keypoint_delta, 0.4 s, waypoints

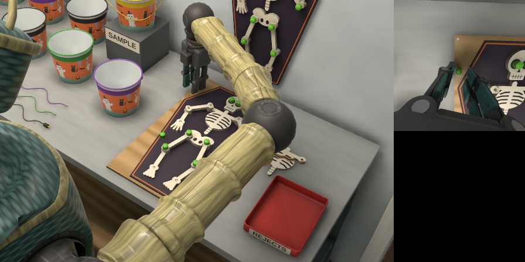R 39 1013 1238, -1 100 -1, 65 -1 -76, 28. Camera 1057, 3 70 71, 100 -5 0

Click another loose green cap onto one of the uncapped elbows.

R501501502501499503501500503
